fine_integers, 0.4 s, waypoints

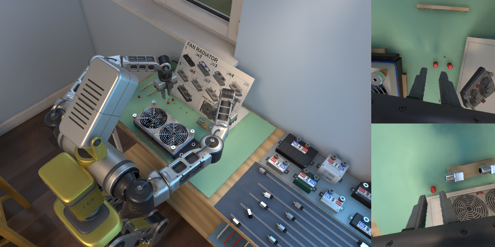R 608 -152 850, 0 0 -100, 4 100 0, 24. L 570 182 862, 0 0 -100, 98 -21 0, 24. Base. Camera -138 -571 1938, 46 41 -79, 66 -75 0
60750,-15236,84968,-623,-31393,14,2386,57002,18188,86171,-24439,-19740,21,2383,0,0,0

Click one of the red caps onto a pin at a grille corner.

60747,-15234,84957,-622,-31390,10,2386,57520,18166,84888,-22703,-21701,2,2383,-1,-1,0
